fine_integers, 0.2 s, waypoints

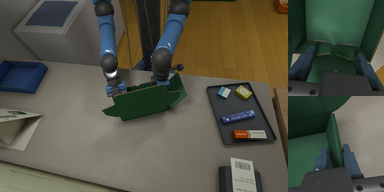R 611 -70 40, 58 19 -79, 31 -95 0, 29. L 526 125 78, -1 1 -100, -96 -29 1, 80. Base. Camera 911 144 719, -47 -14 -87, -11 99 -9
61050,-6955,4026,-28428,-4493,-9772,2891,52587,12549,7814,25200,-18757,-136,8009,0,0,0

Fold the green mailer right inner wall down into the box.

61480,-7419,3458,-28433,-4469,-9821,1938,52465,12571,6583,25078,-18709,-203,8059,-8,13,5
